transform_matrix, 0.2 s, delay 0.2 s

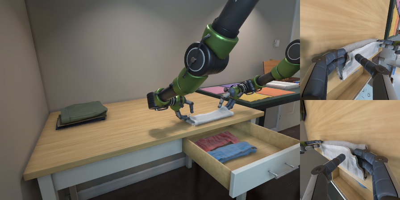R 591 -131 860, 12 69 -71, 10 -72 -68, 21, tips 0 -20 146, 12 18 147, -12 18 147. L 591 106 862, 11 -70 -71, -12 -72 69, 23, tips 0 21 146, 12 -19 147, -12 -19 147. Base. Camera -130 625 1184, 89 -37 -26, -39 -92 -5
right matrix: 0.988 0.102 0.118 0.591 -0.008 -0.722 0.692 -0.131 0.156 -0.685 -0.712 0.860; gripper: 0.021; thumb: 0.000 -0.020 0.146; index: 0.012 0.018 0.147; middle: -0.012 0.018 0.147
left matrix: 0.987 -0.116 0.113 0.591 -0.005 -0.719 -0.695 0.106 0.162 0.685 -0.710 0.862; gripper: 0.023; thumb: 0.000 0.021 0.146; index: 0.012 -0.019 0.147; middle: -0.012 -0.019 0.147
base: 0.000 0.000 0.000

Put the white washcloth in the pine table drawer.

right matrix: 0.988 0.102 0.119 0.592 -0.008 -0.721 0.693 -0.142 0.157 -0.685 -0.711 0.863; gripper: 0.028; thumb: 0.000 -0.023 0.146; index: 0.012 0.022 0.147; middle: -0.012 0.022 0.147
left matrix: 0.987 -0.116 0.113 0.592 -0.005 -0.718 -0.696 0.117 0.161 0.686 -0.709 0.864; gripper: 0.028; thumb: 0.000 0.024 0.146; index: 0.012 -0.021 0.147; middle: -0.012 -0.022 0.147
